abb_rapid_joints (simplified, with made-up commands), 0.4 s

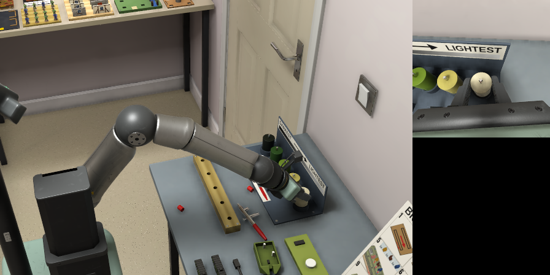R joints 111 27 11 100 46 16 -64, -48 -658 69, 12 -70 -70, -98 -17 0, 38. Torso joints 336. Base. Camera -1084 -27 1241, 74 -24 -63, -30 -95 1
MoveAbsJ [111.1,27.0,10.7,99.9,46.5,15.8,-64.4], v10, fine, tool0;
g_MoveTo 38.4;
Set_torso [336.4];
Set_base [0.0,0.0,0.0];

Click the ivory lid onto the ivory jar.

MoveAbsJ [110.6,28.6,10.2,99.9,46.0,15.6,-64.2], v40, fine, tool0;
g_MoveTo 31.4;
Set_torso [335.2];
Set_base [-0.2,0.0,0.0];
